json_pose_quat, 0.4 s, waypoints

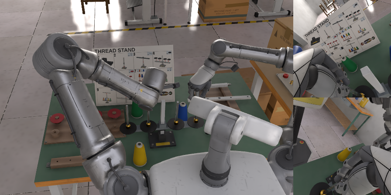R 555 -117 223, 0 -2 -100, -47 88 -2, 0, tips 17 43 134, 26 59 135, 7 58 134, -11 43 66. L 553 96 224, -1 1 -100, -98 -18 1, 0, tips 17 -42 134, 25 -58 135, 6 -58 135, -11 -43 67. Base. Camera -358 210 1028, 76 -9 -64, -12 -99 -1
{"right": {"position": [0.555, -0.117, 0.223], "rotation": [0.001, 0.243, -0.970, 0.010], "gripper": 0.000, "thumb": [0.017, 0.043, 0.134], "index": [0.026, 0.059, 0.135], "middle": [0.007, 0.058, 0.134], "ring": [-0.011, 0.043, 0.066]}, "left": {"position": [0.553, 0.096, 0.224], "rotation": [0.001, -0.768, 0.641, 0.007], "gripper": 0.000, "thumb": [0.017, -0.042, 0.134], "index": [0.025, -0.058, 0.135], "middle": [0.006, -0.058, 0.135], "ring": [-0.011, -0.043, 0.067]}, "base": [0.000, 0.000, 0.000]}

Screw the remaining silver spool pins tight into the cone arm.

{"right": {"position": [0.553, -0.117, 0.224], "rotation": [-0.002, -0.160, -0.987, 0.003], "thumb": [0.018, 0.054, 0.130], "index": [0.024, 0.053, 0.133], "middle": [0.007, 0.054, 0.133], "ring": [-0.011, 0.044, 0.063]}, "left": {"position": [0.553, 0.100, 0.224], "rotation": [-0.002, -0.453, 0.891, 0.004], "gripper": 0.001, "thumb": [0.018, -0.052, 0.131], "index": [0.024, -0.054, 0.134], "middle": [0.006, -0.054, 0.133], "ring": [-0.011, -0.045, 0.063]}, "base": [0.000, -0.001, 0.000]}
